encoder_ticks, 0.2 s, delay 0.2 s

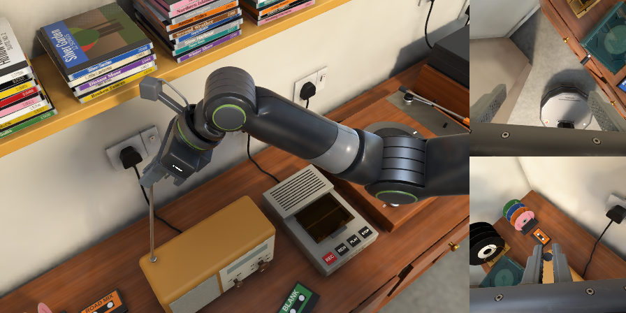R joints 46 18 78 24 -81 7, 753 -246 1145, 66 16 -74, 9 -99 -14, 11. L joints 49 11 68 14 -116 8, 642 234 1059, 0 0 -100, 0 -100 0, 110. Torso joints 866. Camera 525 69 1630, 16 -61 -78, -98 -19 -5
2577,2252,2932,2319,1130,2132,11,2605,2177,2827,2203,728,2143,110,866

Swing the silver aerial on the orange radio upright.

2619,2192,2878,2205,1157,2134,9,2603,2178,2831,2204,726,2144,110,866
